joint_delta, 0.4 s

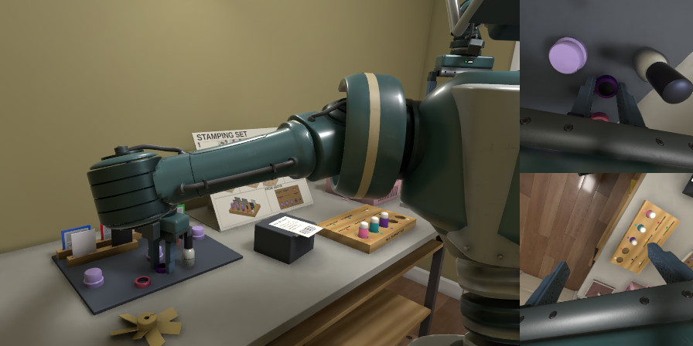R joints 132 23 -101 89 -52 97 -115, 411 -69 379, 0 0 -100, 0 100 0, 110. L joints 111 121 -122 107 -105 80 -30, 206 574 21, 1 0 -100, -34 -94 -1, 30. Torso joints 371. Base. Camera -482 317 414, 97 8 -24, 9 -99 5

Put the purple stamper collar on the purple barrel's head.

R500501500501500499500500 L504508566530516571507488 B500500500
